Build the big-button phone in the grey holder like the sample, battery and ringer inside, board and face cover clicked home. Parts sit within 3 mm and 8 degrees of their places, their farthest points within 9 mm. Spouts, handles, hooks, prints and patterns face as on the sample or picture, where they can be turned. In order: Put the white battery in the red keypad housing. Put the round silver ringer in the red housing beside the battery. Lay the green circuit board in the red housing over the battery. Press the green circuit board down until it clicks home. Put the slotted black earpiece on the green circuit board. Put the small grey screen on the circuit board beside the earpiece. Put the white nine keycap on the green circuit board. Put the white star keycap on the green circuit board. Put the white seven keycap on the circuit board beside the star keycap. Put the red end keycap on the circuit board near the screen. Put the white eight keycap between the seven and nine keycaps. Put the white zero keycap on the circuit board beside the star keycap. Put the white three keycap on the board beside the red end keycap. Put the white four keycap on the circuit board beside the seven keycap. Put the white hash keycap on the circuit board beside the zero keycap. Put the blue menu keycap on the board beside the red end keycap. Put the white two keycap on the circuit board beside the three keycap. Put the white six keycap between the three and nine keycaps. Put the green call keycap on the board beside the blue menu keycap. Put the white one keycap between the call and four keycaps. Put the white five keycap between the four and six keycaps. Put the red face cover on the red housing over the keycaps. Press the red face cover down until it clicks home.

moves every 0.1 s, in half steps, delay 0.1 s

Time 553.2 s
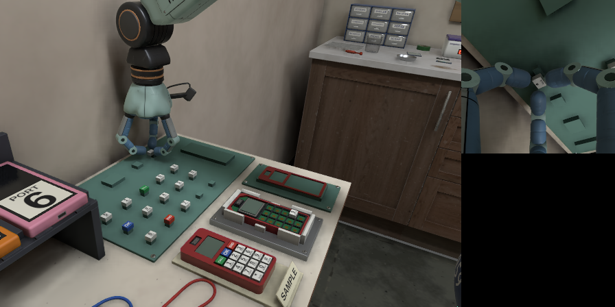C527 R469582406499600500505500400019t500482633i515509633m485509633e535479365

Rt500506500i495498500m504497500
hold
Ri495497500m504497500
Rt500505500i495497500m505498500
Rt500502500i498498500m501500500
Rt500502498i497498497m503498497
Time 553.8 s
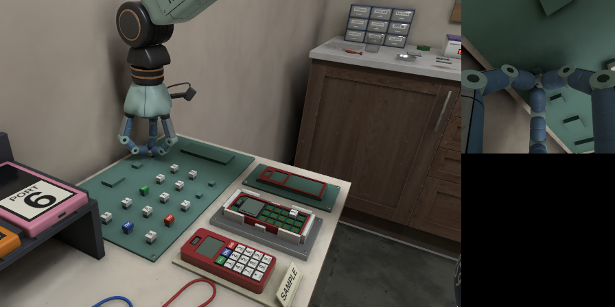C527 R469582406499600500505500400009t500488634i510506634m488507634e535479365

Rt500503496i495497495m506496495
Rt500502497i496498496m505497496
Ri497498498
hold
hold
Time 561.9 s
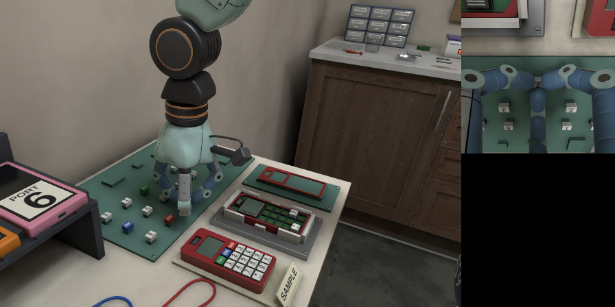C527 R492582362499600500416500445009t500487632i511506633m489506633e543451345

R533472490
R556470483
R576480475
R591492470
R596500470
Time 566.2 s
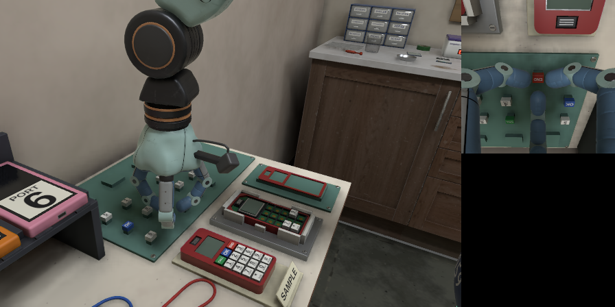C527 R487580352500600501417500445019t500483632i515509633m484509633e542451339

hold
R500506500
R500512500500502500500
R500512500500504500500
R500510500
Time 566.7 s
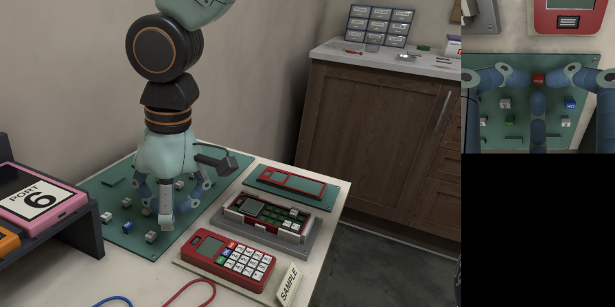C527 R487581352499600501416500445019t500483632i515509633m484509633e541451339

hold
hold
Rt500505500i496497500m505497500
hold
Rt500505500i495497500
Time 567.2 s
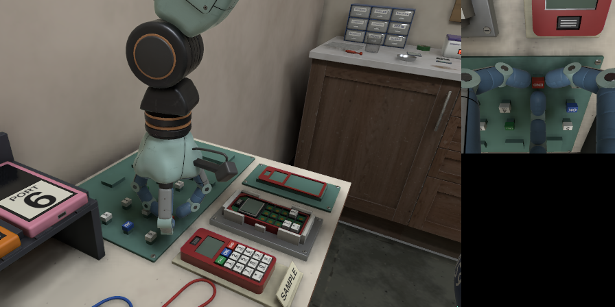C527 R487582352499600501416500446018t500484633i515508633m485509633e541452340

Rt500504500i495498500m505497500
Rt500499500i499500500m502499500
Rt500501499i497499498m503498498
Rt500503497i495497496m505497496
hold
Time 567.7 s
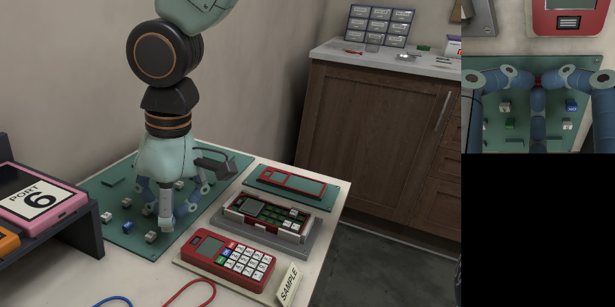C527 R487582352499600501416500446009t500487633i511506633m489506633e541452340

Rt500504497i495497496m505497496
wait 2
R503490501
R509480501
R530472506
R556470511
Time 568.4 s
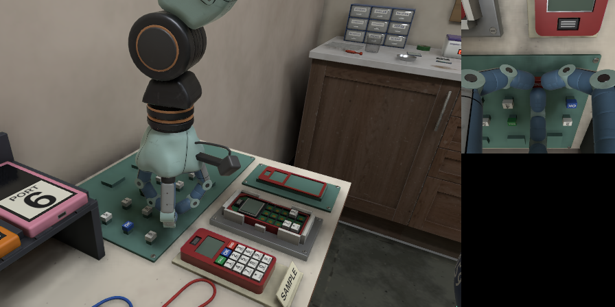C527 R490579353499600501416500446009t500487633i511506633m489506633e544448340

R577478516
R591490521
R596498522497498499500
R594500522
R589502520
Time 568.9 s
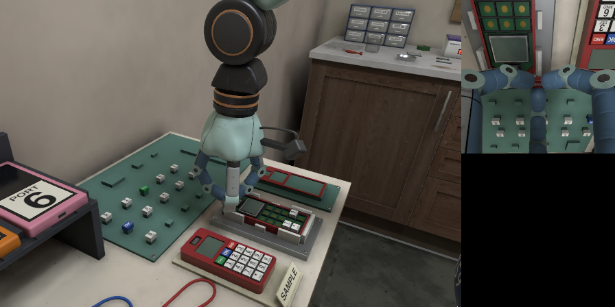C527 R512576358499600500416499445009t500487633i511506633m489506633e553440342

R575504517
R553506510
R530508506
R512506504
hold
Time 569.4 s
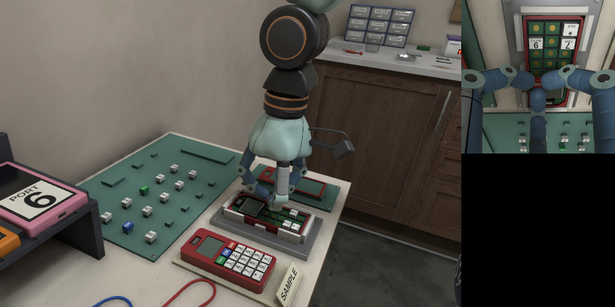C527 R527577361499600500416499445009t500487633i511506633m489506633e560436345

hold
hold
R500504500
R500510500502498499500
R500512500
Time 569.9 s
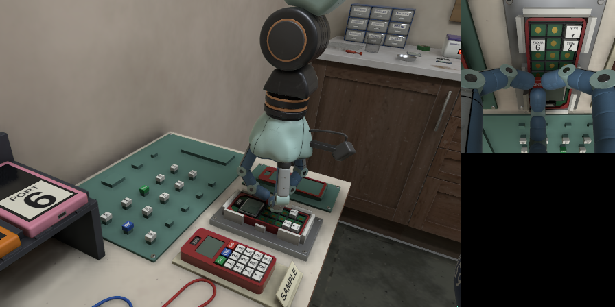C527 R527578361499600500416499445009t500487633i511506633m489506633e559436345

R500508500500500500500
R500504500
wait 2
Rt500503498i496497497m504498497
Rt500501499i499499499m501499499
Rt500499500i501501500m499501500
Rt500497500i502501500m498501500
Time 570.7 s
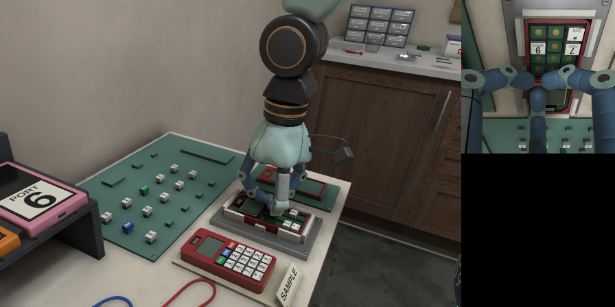C527 R527580361499600500417500445009t500487633i511506633m489506633e558438345

hold
Rt500499500i502501500m498501500
R497498499t500498500i503502500m496502500
R492494495t500498500i503502500m497502500
R479488491
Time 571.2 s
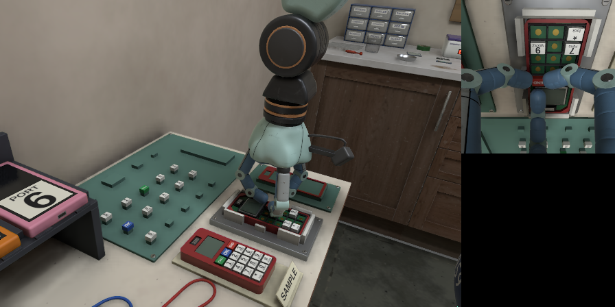C527 R526579361499600500417500445015t500484633i513507633m487507633e558437345

R452488482
R427492472500502500500
R410496461
R403498458500502500500
R399500459
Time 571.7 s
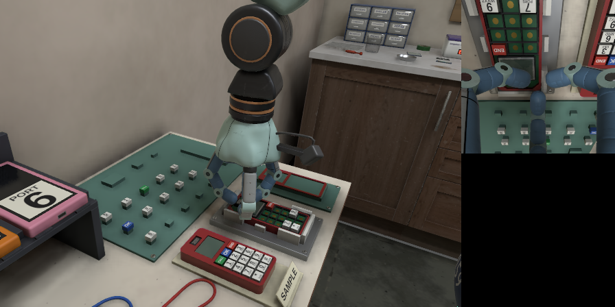C527 R512577355500600500416500445020t500482633i515509633m485509633e553440341

R400502461501502502500
R407504463
R421508466500502500500
R446512476
R469516486499502503500
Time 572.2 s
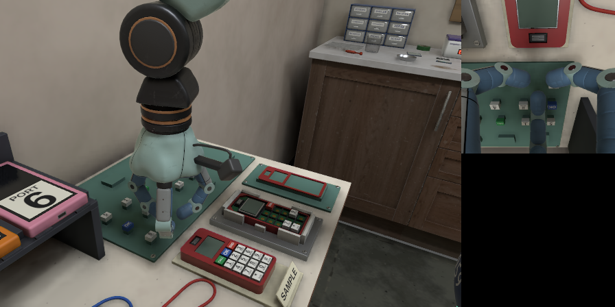C527 R487578344500600501415501447020t500482633i515509633m485509633e542449335

R488510496
hold
R500500500
hold
R500502500
R500506500500498500500
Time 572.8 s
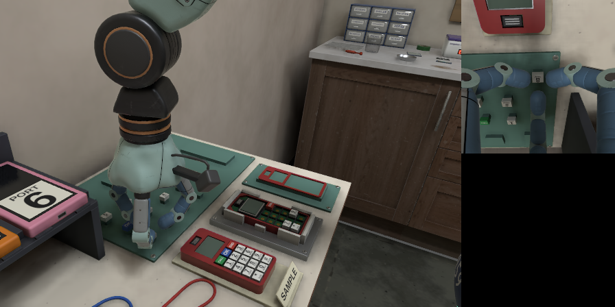C527 R482580342499600500415500448020t500482633i515509633m485509633e539452334

R500512500500496500500
R500512500
R502510499500498500500
hold
R500502500
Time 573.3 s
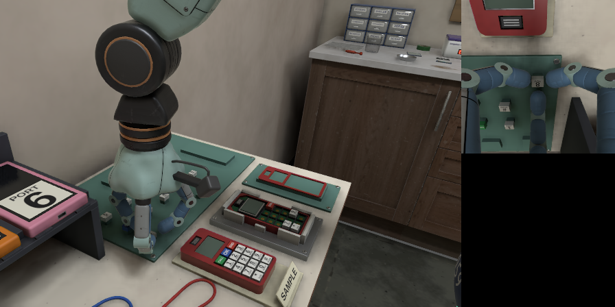C527 R482582342499600500416500446020t500482633i515509633m485509633e538453334

Rt500506500i495497500m505497500
hold
hold
Rt500505500i495497500m505497500
Rt500500499i498499498m502499498
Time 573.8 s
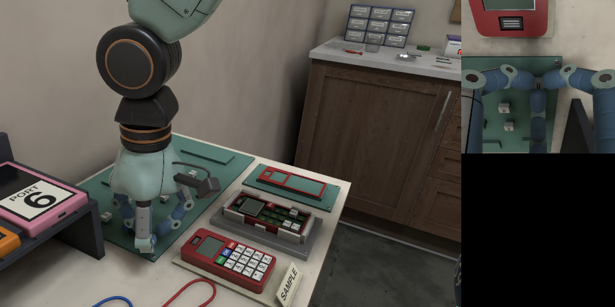C527 R482582342499600500416500446010t500488633i512507633m489507633e538454334

Rt500502498i495498496m505497496
Rt500502497
Rt500504497i495498496m505497496
hold
hold
R503490501i495497497
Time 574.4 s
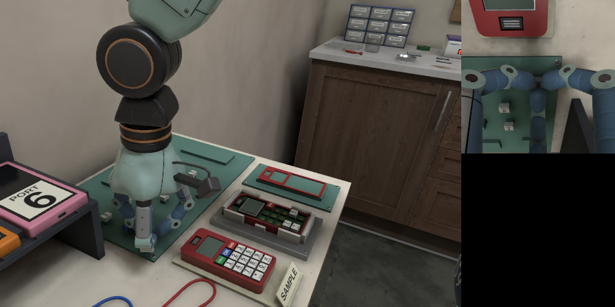C527 R482582342499600500416500446009t500488632i511506632m489506633e538454334

R510478503
R533470507
R558470512499498498500
R581480516
R593492519
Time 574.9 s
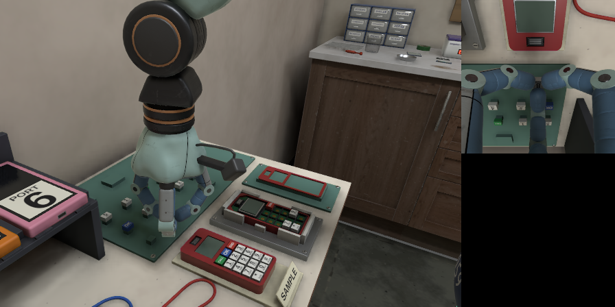C527 R491576344499600500416500445009t500488632i511506633m489506633e544447335

R600498520
R600500520
R598500521
R598500521500498500500
R593502519
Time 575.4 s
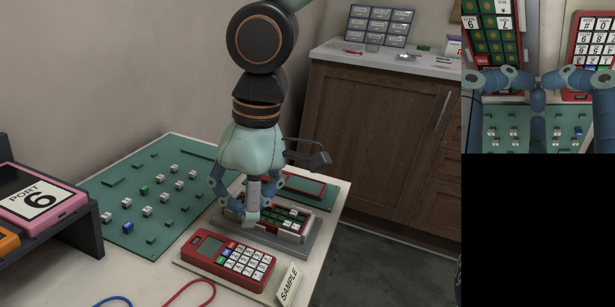C527 R518576350499600500417499445009t500488632i511506633m489506633e556437338

R578504515
R553506510
R530506506
R514504503
hold
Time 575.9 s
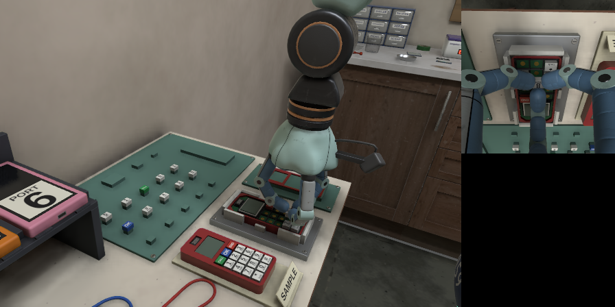C527 R533577353499600500417499444009t500488632i511506633m489506633e562433341

hold
hold
R500506500499498498500
R500512500
R500512500
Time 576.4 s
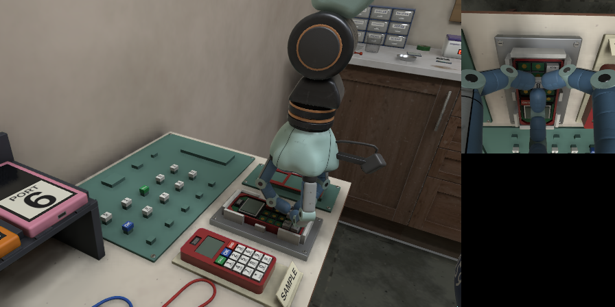C527 R534579353500600500417500444009t500488632i511506633m489506633e561434341

R500508500
R500504500
R500502500
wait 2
Rt500502499i497498498m503498498
Rt500501500i499500500m501500500
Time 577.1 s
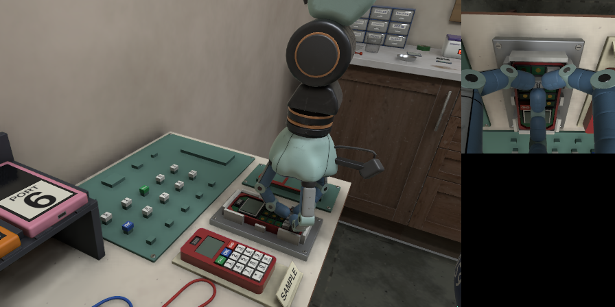C527 R534580353500600500417500444009t500488632i511506633m489506633e560435342

Rt500498500i502501500m498501500
Rt500497500
Rm497501500
Rm498501500
R497498503t500497500i503502500m497502500
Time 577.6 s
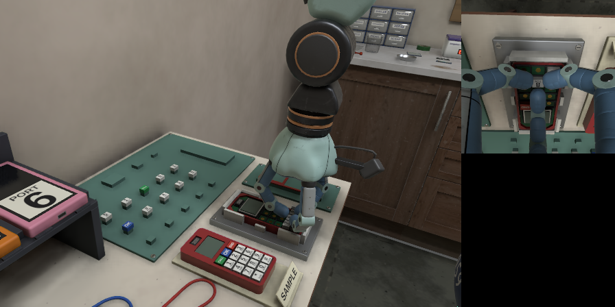C527 R534580353500600500417500444013t500485633i513507633m487507633e560435342

R490492508
R475490520
R458492535
R441494548
R430498558
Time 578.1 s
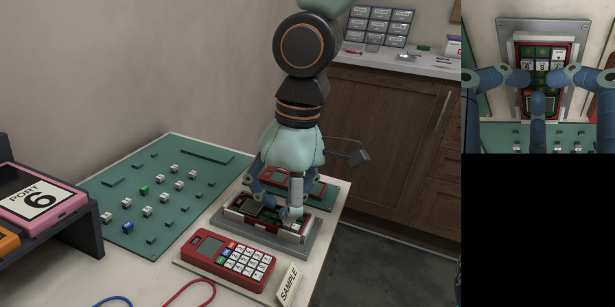C527 R529578357500600500417500444020t500482633i515509633m485509633e560436343

R425500562501502502500
R423500563
R423500563503502501500
R421500564
R428502559
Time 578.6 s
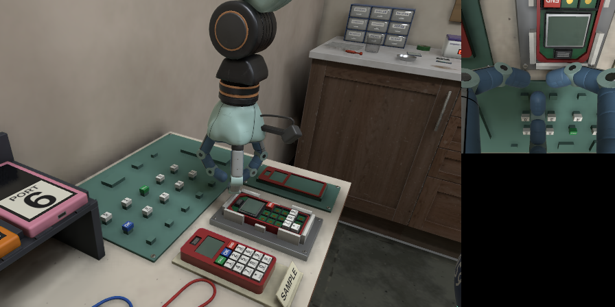C527 R509577374500600500417500445020t500482633i516509633m484509633e552444350

R437506554
R451510540501502502500
R471512524
R485510512
hold
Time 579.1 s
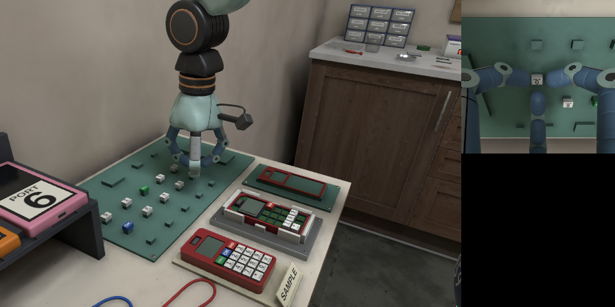C527 R494579386500600500416500446020t500482633i516509633m484509633e546454356

hold
hold
R500506500
R500512500500498500500
R500512500
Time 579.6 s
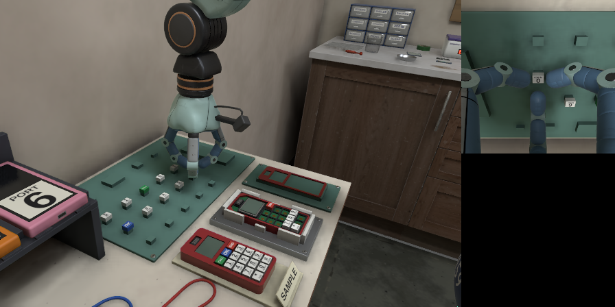C527 R493580387499600501416500446020t500482633i516509633m484509633e545455356

R500510500
R500506500
hold
hold
Rt500506500i496497500m504498500
hold
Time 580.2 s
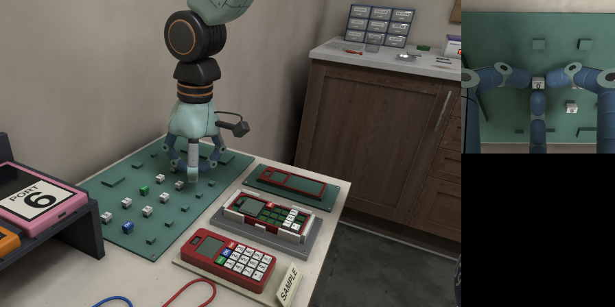C527 R493582387499600501417500445020t500482633i516509633m484509633e544456357

Ri496498500m504498500
Rt500504500i495498500m505497500
Rt500504500i495498500
Rt500500499i499500499m501499499
Rt500502497i496498496m504498496
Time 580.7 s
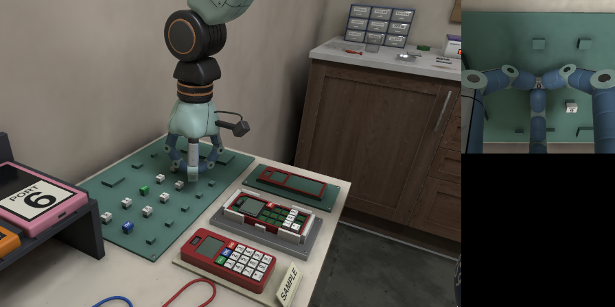C527 R493582387499600501417500445009t500489634i511506634m489507634e544456357

Ri495497495m505497495
Rt500504498
Rt500504498
Rm505497497
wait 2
R503490497
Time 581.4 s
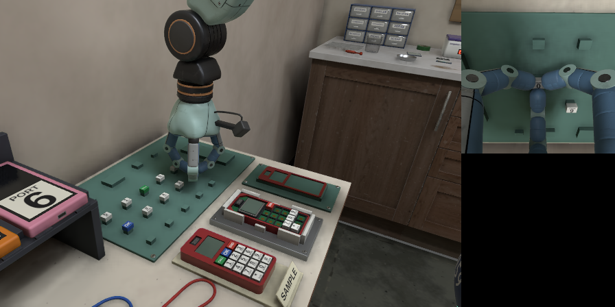C527 R493582387499600501417500445009t500488632i511506632m489506633e544456357

R510478492
R529472476
R551474459
R569482444
R579494438499498498500
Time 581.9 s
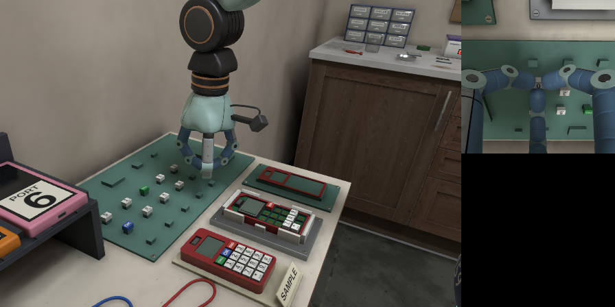C527 R503577378499600501417499445009t500488633i511506632m489506633e551446352

R584498434
R580500435
R582500435
R582500435
R575500439
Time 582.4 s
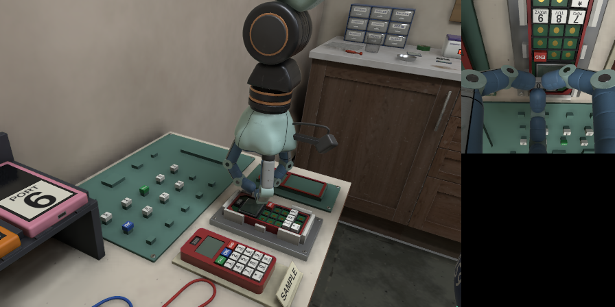C527 R524577362499600501417500444009t500488633i511506632m489506633e558437345

R568502447
R547504461
R526504477497498499500
R512504491
R504502499500500500500
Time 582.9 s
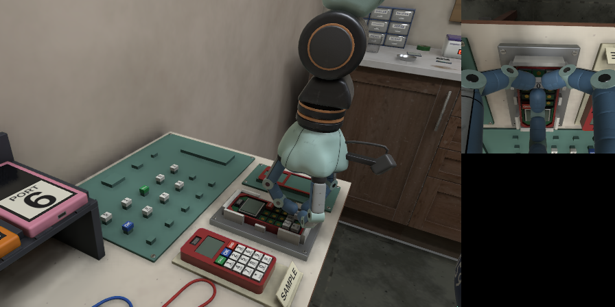C527 R537577351499600500418500443009t500488633i511506632m489506633e563433341

hold
hold
R499504498
R499510498
R500512500
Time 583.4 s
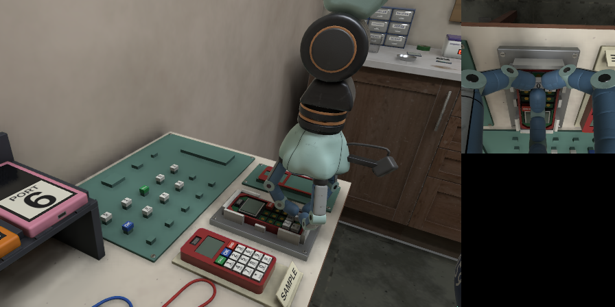C527 R537578351499600500417500444009t500488633i511506632m489506633e563433341

R500508500
R500504500
Rt500504497i496496497m506498496
hold
hold
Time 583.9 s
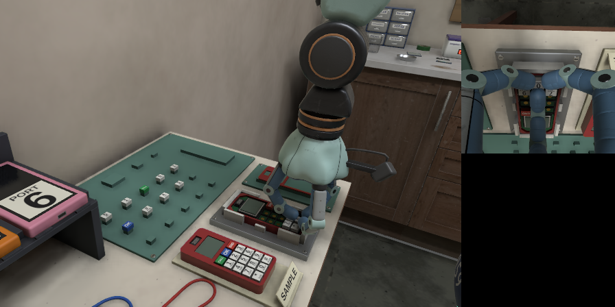C527 R537580351499600500417500444009t500488633i511506633m489506633e561434341

Rt500502498i498498498m503499498
Rt500500501i499500500m500499500
Rt500498500i502501500m498501500
Rt500497500m497501500
hold
